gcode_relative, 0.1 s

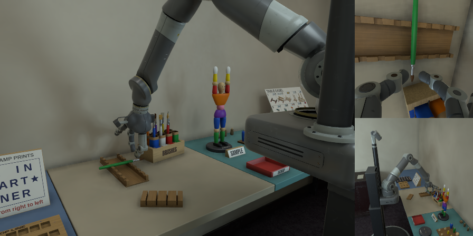R 626 296 75, 29 4 -95, 95 12 30, 18, tips 0 -22 176, 30 125 157, 0 19 178, -30 123 158. Base. Camera -312 593 403, 87 -45 -20, -46 -89 0

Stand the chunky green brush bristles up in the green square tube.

G91 G1 X2.6 Y0.5 Z-10.2 A0.0 B0.0 C0.2 S17.4
